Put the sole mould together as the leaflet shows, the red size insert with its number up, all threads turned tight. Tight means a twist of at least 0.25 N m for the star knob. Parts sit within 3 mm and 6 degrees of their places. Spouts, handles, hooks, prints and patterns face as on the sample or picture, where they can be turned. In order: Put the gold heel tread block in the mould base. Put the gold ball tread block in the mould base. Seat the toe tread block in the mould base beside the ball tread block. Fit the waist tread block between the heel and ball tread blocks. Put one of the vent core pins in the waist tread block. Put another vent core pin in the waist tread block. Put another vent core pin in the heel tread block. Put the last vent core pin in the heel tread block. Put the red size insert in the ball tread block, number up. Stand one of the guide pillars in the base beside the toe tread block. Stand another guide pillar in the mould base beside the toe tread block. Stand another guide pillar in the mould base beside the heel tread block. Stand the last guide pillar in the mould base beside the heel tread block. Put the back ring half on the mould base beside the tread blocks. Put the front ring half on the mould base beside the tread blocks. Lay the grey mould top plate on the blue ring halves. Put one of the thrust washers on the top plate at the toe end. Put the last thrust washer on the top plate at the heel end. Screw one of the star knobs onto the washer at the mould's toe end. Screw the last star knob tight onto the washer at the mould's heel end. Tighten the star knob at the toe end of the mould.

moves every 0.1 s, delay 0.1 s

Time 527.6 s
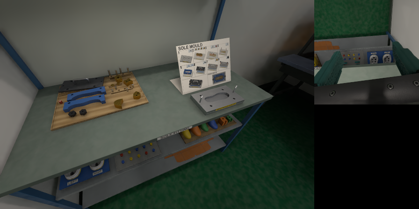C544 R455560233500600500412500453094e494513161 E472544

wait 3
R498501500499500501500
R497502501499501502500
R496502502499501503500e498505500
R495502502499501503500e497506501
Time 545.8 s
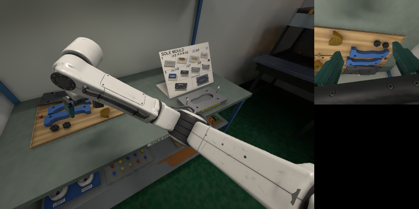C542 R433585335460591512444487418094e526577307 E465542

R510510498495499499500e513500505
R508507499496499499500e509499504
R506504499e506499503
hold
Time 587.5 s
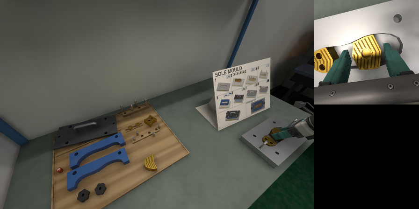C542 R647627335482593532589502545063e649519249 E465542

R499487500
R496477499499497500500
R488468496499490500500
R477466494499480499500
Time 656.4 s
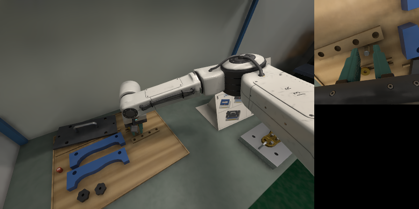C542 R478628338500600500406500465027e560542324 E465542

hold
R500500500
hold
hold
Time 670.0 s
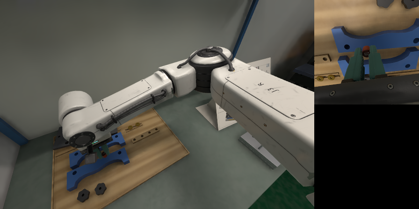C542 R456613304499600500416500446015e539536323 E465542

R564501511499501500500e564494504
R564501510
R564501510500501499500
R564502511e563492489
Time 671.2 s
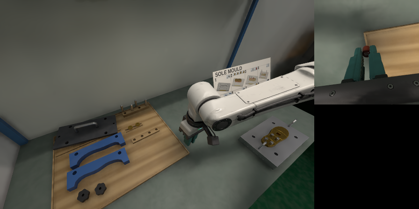C542 R539615318499600500414500448015e618526303 E465542

R563500511
R563500511500501500500
R563499511
R564498511
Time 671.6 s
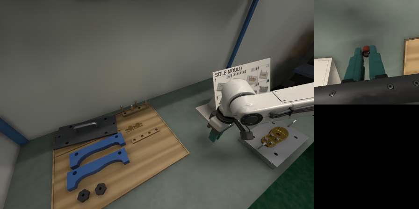C542 R566616323500600500414500450015e634521285 E465542

R564498511500501499500e516485466
R563497511e512485470
R563496511
R563495511
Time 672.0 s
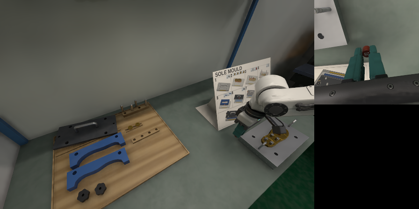C542 R593615328500600500413500451015e642515270 E465542

R563495511500501500500
R563495511e505498485
R563496510e503500491
R558500510
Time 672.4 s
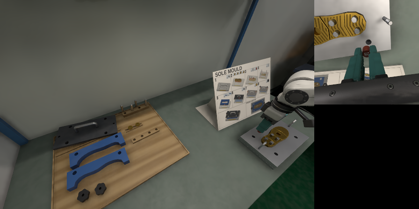C542 R621613332499600500413499451015e645514260 E465542

R550506508500501499500
R534511506
R518513503
R507509502
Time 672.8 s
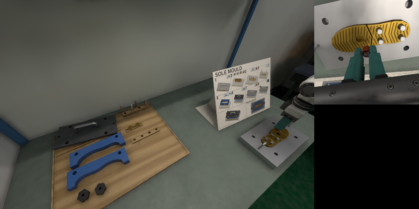C542 R642615336500600500412500452015e647518259 E465542

hold
R500500500
hold
R500500499
R501501496
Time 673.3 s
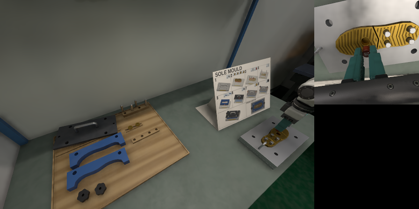C542 R644618336500600500412500452015e647520259 E465542

R503503494
R504504494
R503505496
R501506498
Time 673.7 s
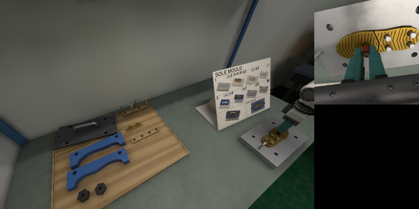C542 R645619334500600500412500452015e647520258 E465542

R500506499e500502501
R500506500e499500503
R500507500
R500508500
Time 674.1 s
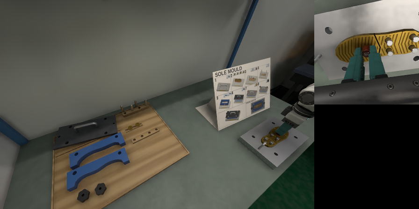C542 R645621334500600500412500452015e647521258 E465542

R500506500
R499504500
hold
hold
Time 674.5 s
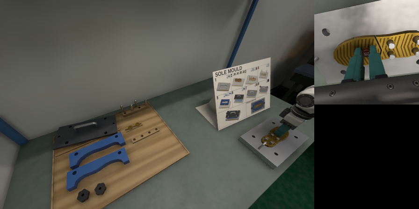C542 R645624334500600500412500452015e647523259 E465542

R500500499500500500512
hold
hold
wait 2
R500500500
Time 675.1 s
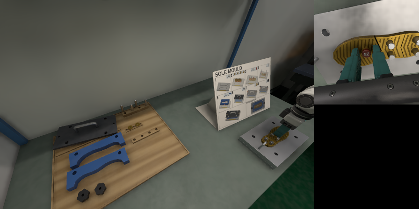C542 R645624334500600500412500452027e648523259 E465542

R500499500
R499491500
R497483500
R489475499
R479472497500500500503
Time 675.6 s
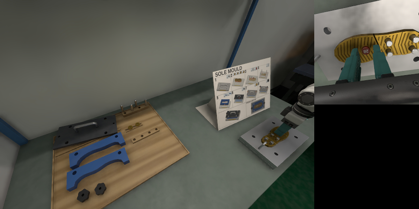C542 R644620334500600500412500452027e647521258 E465542

R464474495e496476499
R451481494e495479503
R442489494e494485509
R440495494e494492513
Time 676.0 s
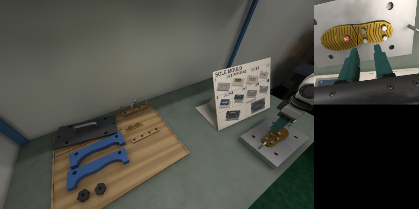C542 R630610332501600500412501452030e646512257 E465542

R439498496500499501500e492496520
R439499500
R439498506
R440498510
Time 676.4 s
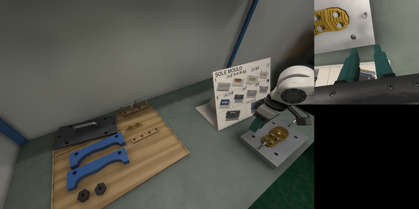C542 R601609331500600500413501451030e641510269 E465542

R441497515e479504542
R442496518e474503544
R443496522e471504544
R444496524e468506543
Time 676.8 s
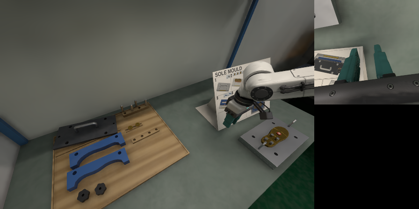C542 R578608336500600500413500451030e634511283 E465542

R445495526e464507542
R446495528500499500500e461507540
R446496529e459508537
R447497529e457508534
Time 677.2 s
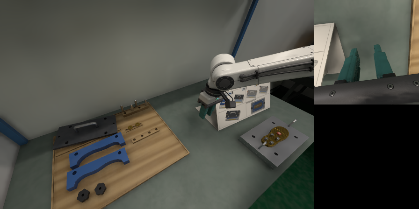C542 R554606348500600500413500451030e619514301 E465542

R446498528e455509531
R446498529e453510528
R447499530e449512526
R448501530e448513522
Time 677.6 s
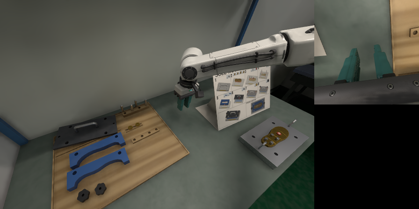C542 R531605360500600500413500451030e599518315 E465542

R447502530e445515519
R447504531e442516515
R448504532e438516511
R451505531501499500500e435518507
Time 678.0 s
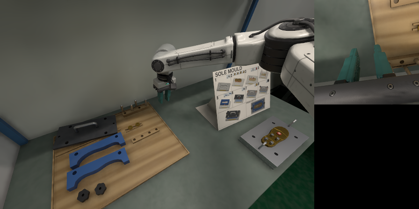C542 R508606373500600500413500451030e574524323 E465542

R457505527e440519502
R465505522e447516498
R476503516e461511495
R486502510e474506496
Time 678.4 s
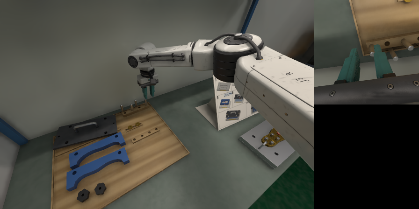C542 R489608384500600500413500450030e548532324 E465542

R495501505e489502498
R499500502e497502500
hold
hold
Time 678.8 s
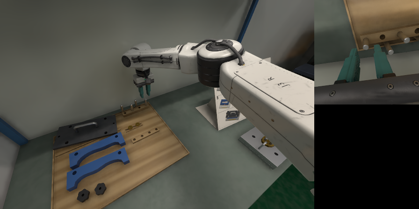C542 R485609387500600500413500450030e541533323 E465542

hold
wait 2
R501499500
hold
hold
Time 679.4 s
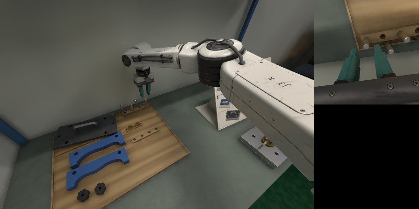C542 R486608387500600500413500450030e541533323 E465542

hold
R508500491
R517500481
R527499472
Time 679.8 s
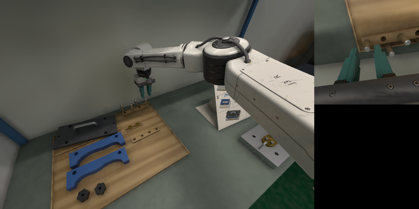C542 R488608385500600501413501450030e544532324 E465542

R530500467e554485501
R528500471499500500500e544486498
R520500478e528490498
R510500489
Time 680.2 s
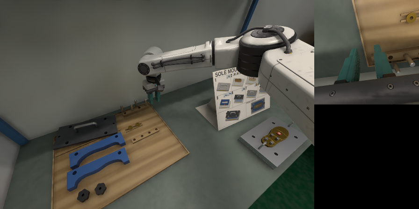C542 R499609373500600501413500450030e565527325 E465542

R503500496
hold
hold
hold
B505501500
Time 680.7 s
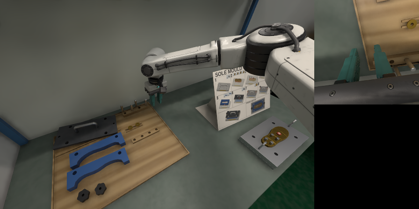C542 R501609371500600500413500450030e569526324 E465542

B513504500
B520506500
B525507500
B527508500
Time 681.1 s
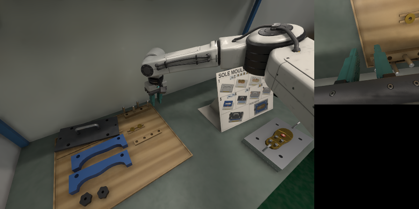C542 R501609371500600500413500450030e569526324 E465542

B526508500
B522507500
B515504500
B507502500
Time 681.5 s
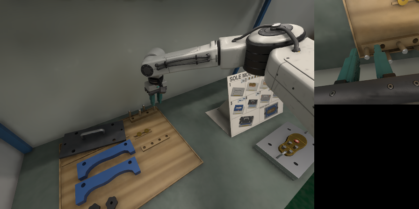C542 R501609371500600500413500450030e569526324 E465542

hold
hold
hold
R500500505
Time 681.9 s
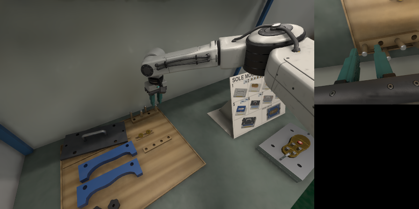C542 R501609371500600500413500450030e569526324 E465542

R499500511
R499500513
R500499511
R500499506
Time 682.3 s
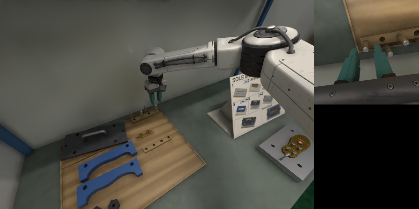C542 R501609374500600500413500450030e567527325 E465542

hold
hold
hold
R500508501
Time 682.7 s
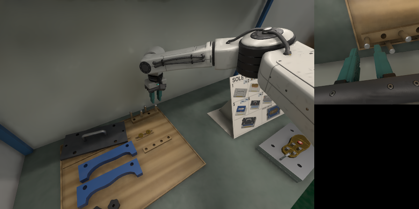C542 R501609376500600500413500450030e566528325 E465542

R499517501
R499520500
R500518500
R500517500e496506500
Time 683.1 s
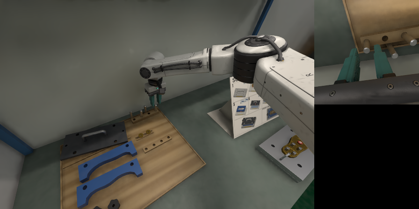C542 R500616376500600500413500450030e565532325 E465542

R500514500500500500470e496504500
R500507500e498504500
hold
hold
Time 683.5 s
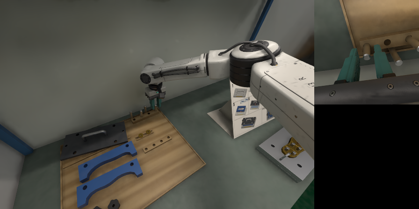C542 R500621376500600500413500450030e563534325 E465542

hold
hold
hold
hold
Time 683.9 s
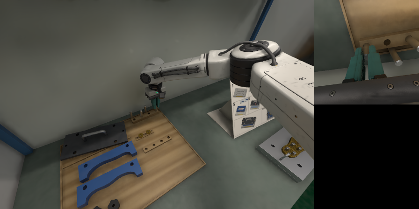C542 R500621376500600500413500450012e563535325 E465542

R500498500
R500491500
R501483499
R505478496
R512477490
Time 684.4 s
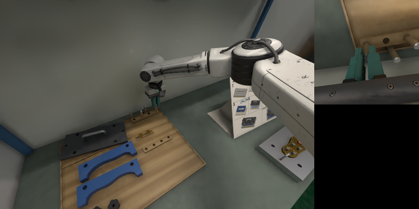C542 R500617376500600500413500450012e564533325 E465542

R524479479e534477495
R535482470e547474490
R544487463e555477485
R548490460e556481481
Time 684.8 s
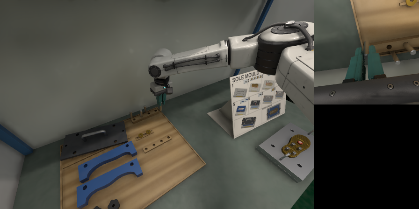C542 R512608366500600501413501450012e584521321 E465542

R550492460e555483477
R551494462e553484473
R554495465e551485469
R557496469e550487465
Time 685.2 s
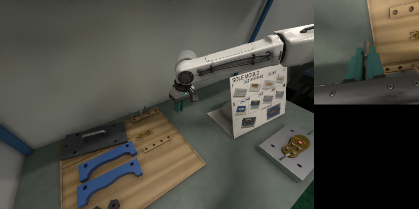C542 R531605352500600500413500450012e602516313 E465542

R558497473499501500500e547488462
R559498477e543489460
R561499479e540490457
R562499482500500500500e536490455
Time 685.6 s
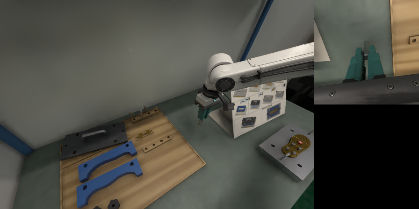C542 R559604339500600500413500451012e626510292 E465542

R562499484
R562499486
R562500488
R563500489e519494458
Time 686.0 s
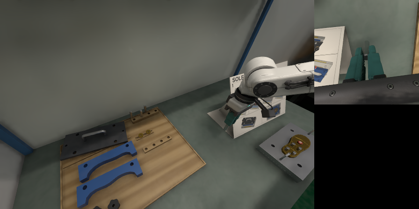C542 R582604333500600500413500451012e637507277 E465542

R563500489e515494461
R563500490500501499500e512496465
R563500490e510499467
R563500490e509501469
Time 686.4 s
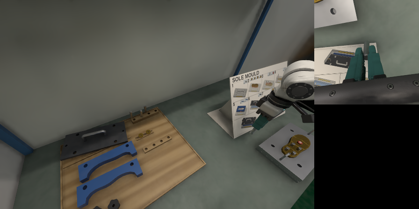C542 R613604328500600500413500451012e645506256 E465542

R563499491e507503474
R563499491e506505478
R563499492e505506482
R563499493e504507486
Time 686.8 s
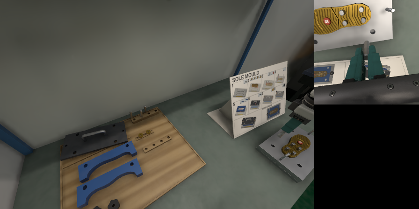C542 R637604324500600500413500451012e647507248 E465542

R563500493e504511491
R562501493e504514496
R557506495500501500500e504518502
R549511496e503520504
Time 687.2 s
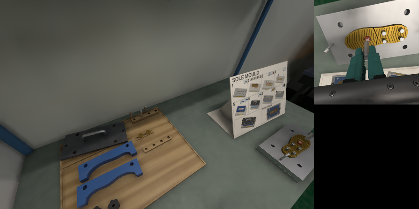C542 R664604321500600500413500451012e649512243 E465542

R532515497500500499500e502517505
R516515499
R505510501
hold
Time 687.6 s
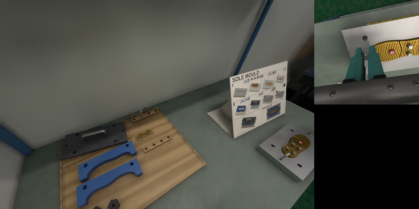C542 R679610320500600500412500452012e650519245 E465542

hold
R500499500
R500500499
R501504498
R501508497
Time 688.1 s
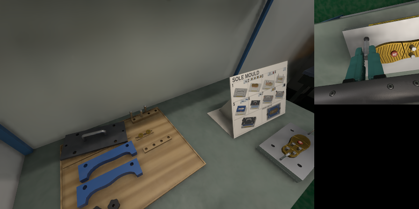C542 R679611320500600500412500452012e650520246 E465542

R501509498
R500507499
R500508500
R500509500
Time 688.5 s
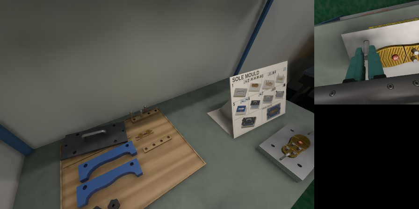C542 R680615319500600500412500452012e650523245 E465542

R500511500
R500512500
R500513500
R500512499
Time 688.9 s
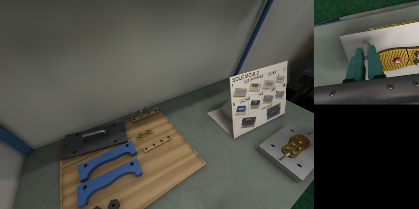C542 R680618319500600500412500452012e651525246 E465542

R500513499e500505503
R500517499
hold
R499518499
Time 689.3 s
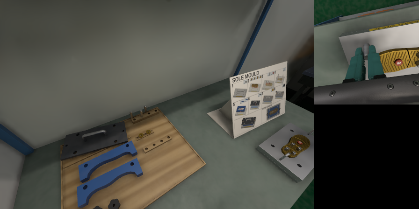C542 R680620320500600500412500452012e651526247 E465542

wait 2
R499509499
R499502499500500500511
R500500499
hold
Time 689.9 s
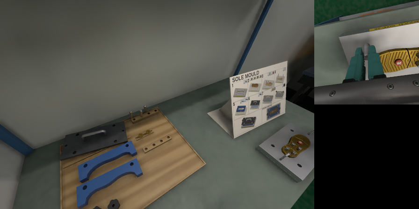C542 R680619319500600500412500452012e651525246 E465542

hold
hold
hold
R499498500
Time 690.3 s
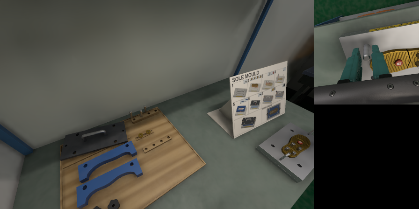C542 R680619319500600500412500452023e651525246 E465542

R499491500
R499484500500500500506
R491480501
R480479501e498479494
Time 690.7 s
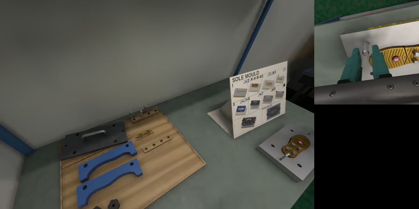C542 R679615319500600500412500452023e650523246 E465542

R464481502e497475494
R450484503e497477495
R441488503e496479497
R438491503e495480502
